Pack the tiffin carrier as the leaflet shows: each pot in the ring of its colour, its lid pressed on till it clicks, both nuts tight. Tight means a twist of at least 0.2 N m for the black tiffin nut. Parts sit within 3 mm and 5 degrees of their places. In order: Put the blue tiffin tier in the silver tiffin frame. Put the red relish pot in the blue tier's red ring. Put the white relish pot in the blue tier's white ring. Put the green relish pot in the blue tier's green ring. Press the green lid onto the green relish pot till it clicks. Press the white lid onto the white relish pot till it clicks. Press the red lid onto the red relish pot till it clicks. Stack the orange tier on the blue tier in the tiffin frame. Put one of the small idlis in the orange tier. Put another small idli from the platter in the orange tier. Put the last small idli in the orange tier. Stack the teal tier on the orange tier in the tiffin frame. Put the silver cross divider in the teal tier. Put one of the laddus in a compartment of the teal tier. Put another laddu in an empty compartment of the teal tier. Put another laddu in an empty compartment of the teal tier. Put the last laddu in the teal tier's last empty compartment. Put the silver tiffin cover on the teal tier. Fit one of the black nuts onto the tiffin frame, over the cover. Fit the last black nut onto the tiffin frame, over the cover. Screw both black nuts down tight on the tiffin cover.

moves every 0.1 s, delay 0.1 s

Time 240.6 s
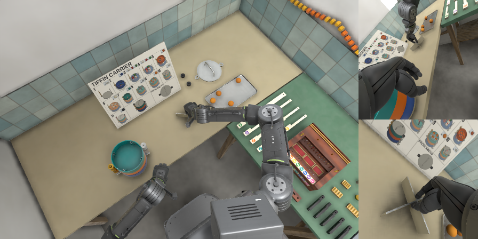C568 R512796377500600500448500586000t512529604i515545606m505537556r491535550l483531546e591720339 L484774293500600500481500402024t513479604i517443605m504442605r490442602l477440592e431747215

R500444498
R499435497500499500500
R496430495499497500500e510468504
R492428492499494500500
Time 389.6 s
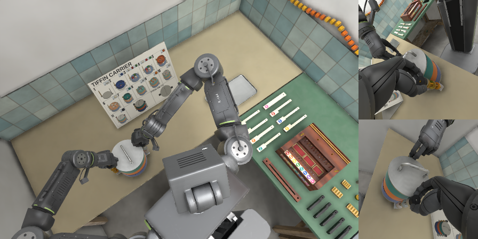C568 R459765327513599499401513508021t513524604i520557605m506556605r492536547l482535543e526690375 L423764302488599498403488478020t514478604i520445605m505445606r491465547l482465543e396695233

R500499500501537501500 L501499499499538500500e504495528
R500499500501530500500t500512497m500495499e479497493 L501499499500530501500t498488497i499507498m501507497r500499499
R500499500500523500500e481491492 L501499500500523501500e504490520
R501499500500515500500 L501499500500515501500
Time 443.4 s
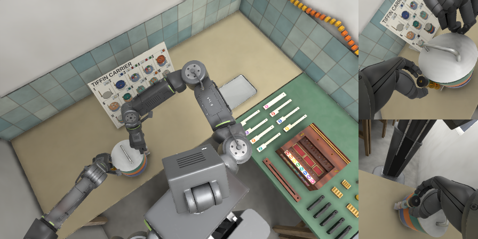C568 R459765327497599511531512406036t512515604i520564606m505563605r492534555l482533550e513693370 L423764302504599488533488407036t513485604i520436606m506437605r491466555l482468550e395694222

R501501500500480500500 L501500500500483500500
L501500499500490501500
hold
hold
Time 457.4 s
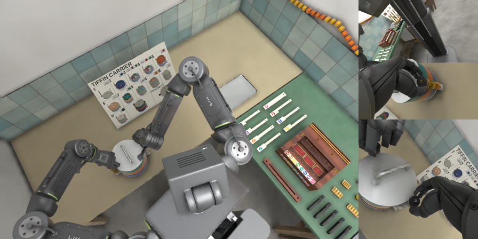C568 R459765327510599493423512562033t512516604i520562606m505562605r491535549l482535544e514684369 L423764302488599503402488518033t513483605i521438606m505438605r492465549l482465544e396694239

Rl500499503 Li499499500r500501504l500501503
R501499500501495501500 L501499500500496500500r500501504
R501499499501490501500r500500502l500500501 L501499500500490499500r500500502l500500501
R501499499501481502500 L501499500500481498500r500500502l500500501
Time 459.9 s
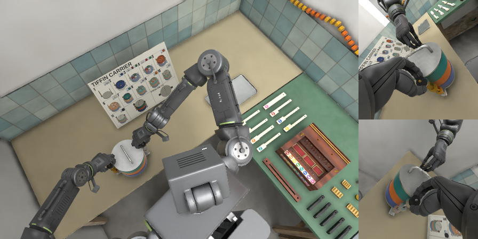C568 R459766327497600499410497456022t513522604i520556605m505556604r492534554l482533549e531681374 L423765302502600503442503419021t513478604i519444605m505444604r492466555l482467549e396693216

Ll501500498
Rt502522493i499489497m500492498r500500498l501500498 Lt502479493i499509498m500508498r500500498l501500498
R501499499500502500500i498489497r500500498 L502499500500501501500r500500498
R501499499500506500500m499492497r500500498l500500498 L502499501500505501500r500500498l500500498
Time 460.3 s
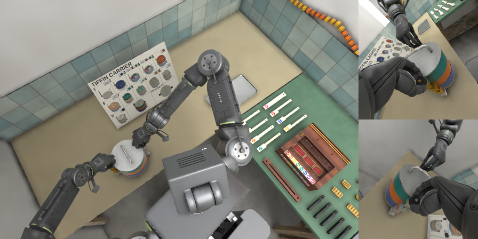C568 R459766327497600499410497456020t513523604i520555605m505555605r492533552l483533546e531682375 L423765302502600503442503419019t512477604i519445605m505445604r492466552l483467546e396693216

R501500499500512500500r500500498l500500498 L502500501500510501500t502478492r500500498l500500498
R501500499500519500500t502517495i499492498m500495498r500500498 L502500501500516500500
R501500500500526500500t502516495r500501498l500501498 L502499501500521500500r500500498l500499498
R501499501500532501500t504519494i499492497m500494497 L502499501500526499500
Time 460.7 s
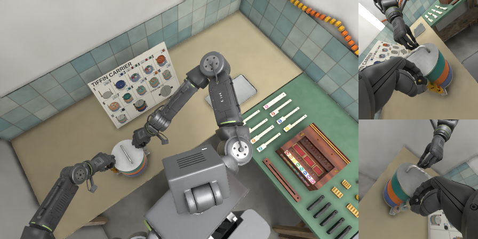C568 R459766327498600500404498473020t511523604i520555605m505555605r492534549l482534544e534689376 L423765302502600502430503428019t514477604i519445605m505445604r492467550l482467544e396695218

R501499501500536501500t505521493i498490497m500492497r500501499 L502499501500529500500
R501499500500537501500m500491497r500501499l500501499e490526499 L502499501500530500500i499509497r500499499l500499499e499506523
R501499500500538501500m500492497 L502500501500531500500
R500499500500538501500e475518494 L502499501500531500500
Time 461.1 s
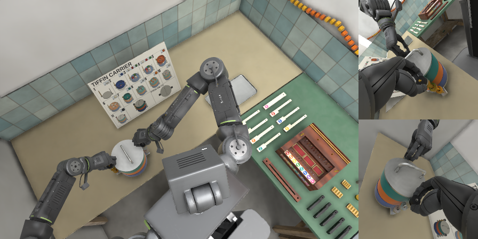C568 R459766327498600501401498513019t512523604i520555605m505555604r492535548l482535543e533698376 L423765302502600502411503454019t515477604i520445605m505445604r492466548l482465543e395697224

R500499500500537501500e467507491 L502499500500530500500t499479493m500507497r499499499
R500499499501534501500r500501499e463494491 L502499500500528500500
R501499499501529501500e461484489 L502499500500524500500
R500499500501523500500e464476487 L502499500500519500500
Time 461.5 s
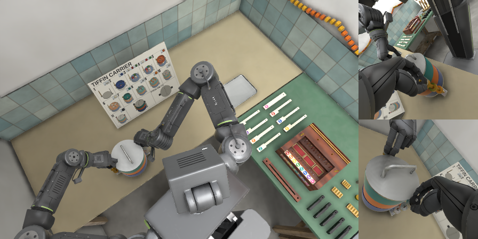C568 R459766327497600501414497550019t511523604i520555605m505555604r492536547l482535543e522699374 L423765302503600501401503484019t515477604i520445605m505446604r491465547l482465543e395698232

R501499500501517500500t506522492e470472488 L502499500500514500500t497479492r500499499
hold
hold
L502499500500502500500
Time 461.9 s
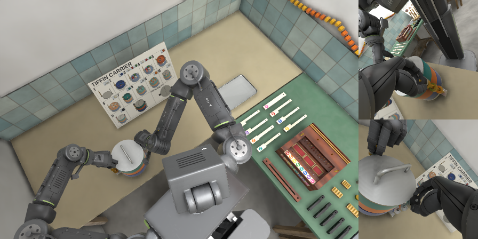C568 R459766327497600502422496562019t511523604i520555605m505555604r492536547l482535543e515692371 L423765302503600501400503496019t515477604i520445605m505445604r491464547l482465542e396699234

hold
Lt496479492
Rt505519494i498491497m499493497 Lt497482494i499508498m500506498
R500499500500500500500t502508498i499496499m500497499e498495499 Lt498492498i500503499m500502499
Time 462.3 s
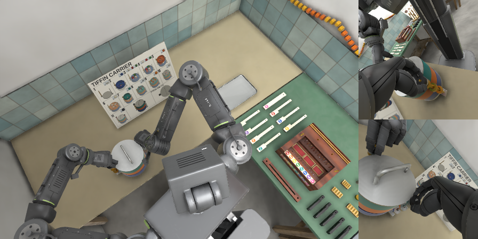C568 R459766327497600502422496563019t511523604i520555605m505555604r492536547l482535543e515692370 L423765302503600501400503496019t514477604i520445605m505445604r491464547l482465542e396699235

Rt500499500i500501500m501500500e497493498 Lt501500500i500499500m500499500
Rt500499500m501501500 Lt500501500i500499500
R501500500t501499500i500502500m500502500 Lt500501500i500498500m500498500
Rt501499500i500503500m500503500 Lt499501500i500498500m500498500
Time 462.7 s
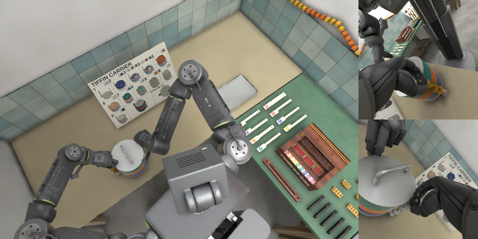C568 R459766327497600502422496563024t511520604i520556605m506556605r492536547l482535543e514690370 L423765302503600501400503496023t516480605i520443605m505444604r491464547l482465542e396699235

Rt501496500i500505500m500505500 Lt499504500i500496500m500495500r500500501
Rt501494500i500506500m500506500r500498502l500499501 Lt498506499i500495500m500494500r500502502l500501501
Rt501496500i500505500r500498505l500498504 Lt498505500m500495501r500501505l500502504
Rl500499503 Lt498502500r500501503l500501503
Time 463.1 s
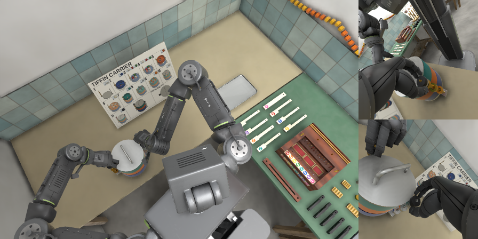C568 R459766327497600502422497563035t512515604i520563605m506562605r492534549l482534544e514691370 L423765303503600501400503497034t514485604i520438605m505438605r491466549l482466544e396699235

Rm500501501l501499505 Li500499500r500500506l501501505
R501498500500496500500r500500502e501491499 L501499500500496500500
R501498500500490500500l500499503e505485501 L501498500500491500500l500500503
R502498500500481500500r500500502 L501498499500484500500
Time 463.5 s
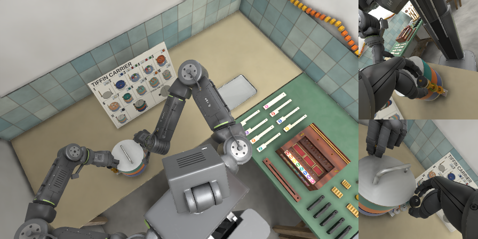C568 R459766327497600502420497560036t512515604i520564605m506564606r492534553l482533549e514688370 L423765303503600501400503493035t513485604i520437605m505437605r492466555l482467549e396699234

R502498499500473500500l500500501e524492509 L501499499500478500500l500500501
R502499499500465500500r500500502 L502499499500470500500
R502499500500457500500 L502499499500464500500
R501499500500453500500e536489510 L502499499500460500500e499492471
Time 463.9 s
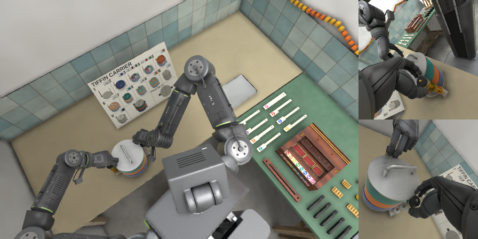C568 R459765327497600502404497528036t512515604i520564605m506564606r492534555l482533550e522685373 L423765302503600501407503463035t513485604i520437605m505437605r492466555l482467550e395698227

R502499500500451500500e532492507 L501499499501459500500
R501499500499455500500e524493505 L501499500501463500500
R501499500499460501500e511489500 L501498500501467499500
R500499501499469501500e501486497 L502499500501474499500
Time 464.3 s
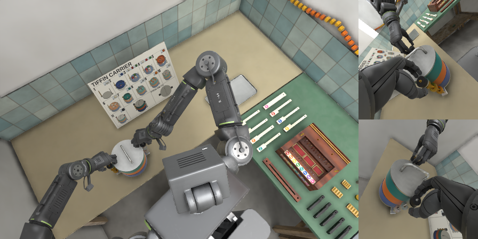C568 R459766327498600500403498476036t512515604i520564605m506564606r492534555l482533550e531682375 L423765303501600502431503428035t513485604i520437605m505437605r492466555l482467550e396694219

R500500500499477501500e496486496 L502500499501480499500
R500500500499485501500 L502500499501488500500
R500499500 L501500499
R500499500500497500500
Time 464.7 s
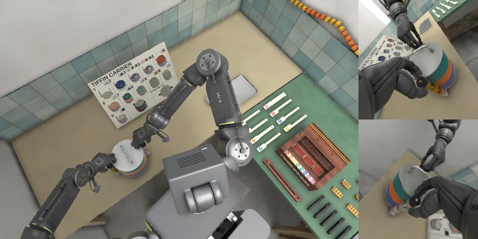C568 R459766327497600499410497456036t512515604i520564605m506564606r492534555l482533550e530678373 L423765302502600504445504417035t513485604i520437605m505437605r492466555l482467550e396692216

L501500500500499500500
hold
hold
L501499499
Rt500505500i500495500m500495500 Lt500495500i500504500m500505500
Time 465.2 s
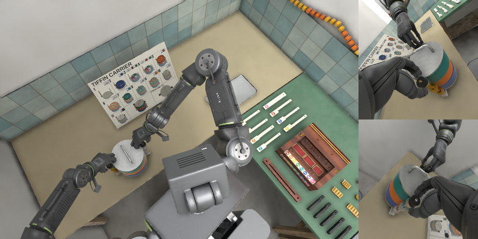C568 R459766327497600499410497456036t512515604i520564605m506564606r492534555l482533550e529678373 L423765303502600503446504416035t513485604i520437605m505437605r492466555l482467550e396692216

Rt500510500i500490500m500489500 Lt500490500i500510500m500510500
Rt500503500i500498500m500498500 Lt500497500i500501500m500501500
Rt501510498i499495499m499495498r500500499l500500499 Lt501491498i500502499m500503498r500500499l500500499
Rt502518494i499492497m499492496r500500497l500500498 Lt501484495i499505498m500505497r500500497l501500498
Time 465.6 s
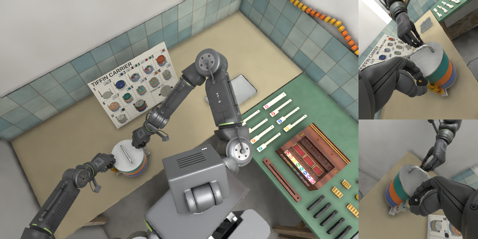C568 R459766327497600499410497456024t512521604i520558605m505557605r492534555l482533550e529678373 L423765302502600503446504416025t513480604i520442605m505442605r492466555l482467550e396692216

Rt503524492i499488497m499489496l501500498 Lt502478493i499509498m500509497
Rr500500498l501501498 Ll501500498
Rt502522492r500500498l501501498 Lt502478493i499508498m499509497r500500498l501500498
R501499499500502500500i498490497r500500498l500500498 L502499501500502500500i499508498r500500498
R501500499500507500500r500500498l500500498 L502499501500506500500r500500498l500500498
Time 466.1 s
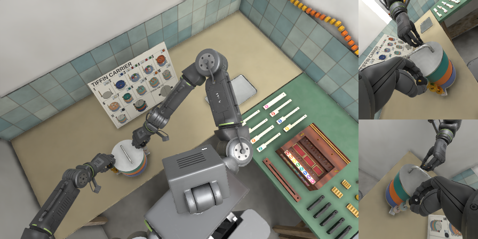C568 R459766327497600499410497456019t513523604i520555605m504554604r492534551l483534547e529678373 L423765302502600503446504416020t513478604i519445604m505445604r492466552l483467547e396692216

R501500499500513500500r500500498l500500498 L501499501500512500500t501477492m500508497r500500498l500500498
R501500499500521500500 L501500501500518500500r500500498
R501499500500528501500r499501498l500500498 L502499501500524500500
R501499500500535501500 L502499501500529500500
